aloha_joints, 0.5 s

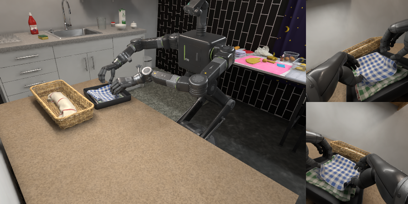R joints 76 59 -77 101 29 -29 73, 641 -223 74, 44 35 -82, 88 3 48, 26, tips 15 26 124, 21 67 125, 4 67 125, -12 68 122, -28 70 109. L joints 81 15 -85 87 11 -51 91, 645 -92 62, 41 -39 -82, -87 10 -48, 26, tips 15 -26 124, 21 -68 125, 4 -67 125, -12 -68 122, -27 -70 109. Torso joints 197. Base. Camera 1122 876 603, -54 -68 -50, -80 60 4
[1.415, 0.263, -1.480, 1.513, 0.197, -0.887, 1.586, 0.27, 0.015, -0.026, 0.124, 0.021, -0.068, 0.125, 0.004, -0.067, 0.125, -0.012, -0.068, 0.122, -0.027, -0.070, 0.109, 1.329, 1.026, -1.339, 1.771, 0.503, -0.502, 1.270, 0.27, 0.015, 0.026, 0.124, 0.021, 0.067, 0.125, 0.004, 0.067, 0.125, -0.012, 0.068, 0.122, -0.028, 0.070, 0.109, 0.197, 0.000, 0.000, 0.000]

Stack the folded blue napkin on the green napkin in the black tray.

[1.431, 0.289, -1.468, 1.609, 0.215, -0.959, 1.584, 0.27, 0.015, -0.026, 0.125, 0.021, -0.068, 0.125, 0.004, -0.068, 0.125, -0.012, -0.067, 0.122, -0.027, -0.070, 0.109, 1.341, 1.078, -1.324, 1.862, 0.522, -0.549, 1.275, 0.28, 0.015, 0.026, 0.124, 0.021, 0.067, 0.125, 0.004, 0.068, 0.125, -0.013, 0.067, 0.122, -0.028, 0.070, 0.109, 0.197, 0.000, 0.000, 0.000]
